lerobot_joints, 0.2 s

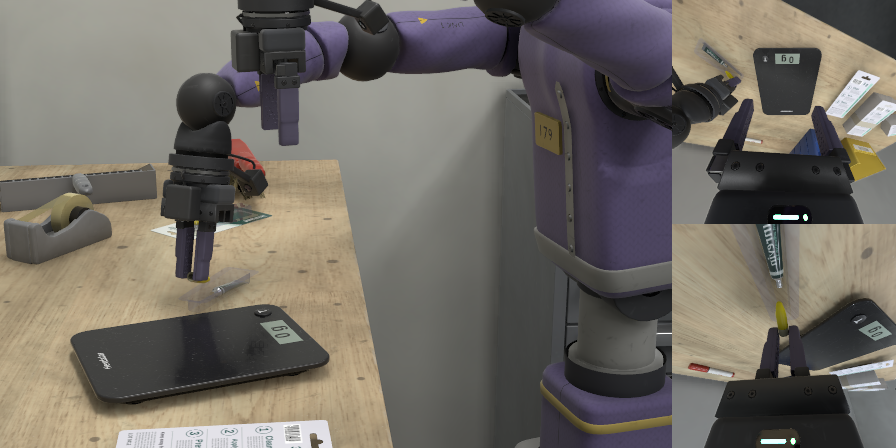R joints 100 -2 -129 33 -47 62 156, 513 -14 50, 16 19 -97, -76 65 0, 11. L joints 124 20 -109 60 118 -97 38, 440 107 225, 0 0 -100, 0 100 0, 68. Torso joints 377. Camera 654 1112 427, -25 -93 -28, -97 26 -1
{"right_j1.pos": 100.4, "right_j2.pos": -2.3, "right_j3.pos": -129.2, "right_j4.pos": 33.2, "right_j5.pos": -47.0, "right_j6.pos": 61.8, "right_j7.pos": 156.5, "right_grip.pos": 16, "left_j1.pos": 124.2, "left_j2.pos": 19.8, "left_j3.pos": -109.2, "left_j4.pos": 60.3, "left_j5.pos": 118.1, "left_j6.pos": -96.9, "left_j7.pos": 37.5, "left_grip.pos": 100, "t1.pos": 377.1}

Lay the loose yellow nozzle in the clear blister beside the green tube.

{"right_j1.pos": 102.9, "right_j2.pos": 2.5, "right_j3.pos": -129.7, "right_j4.pos": 44.3, "right_j5.pos": -48.1, "right_j6.pos": 54.0, "right_j7.pos": 159.9, "right_grip.pos": 15, "left_j1.pos": 124.2, "left_j2.pos": 19.8, "left_j3.pos": -109.2, "left_j4.pos": 60.3, "left_j5.pos": 118.1, "left_j6.pos": -96.9, "left_j7.pos": 37.5, "left_grip.pos": 100, "t1.pos": 377.1}
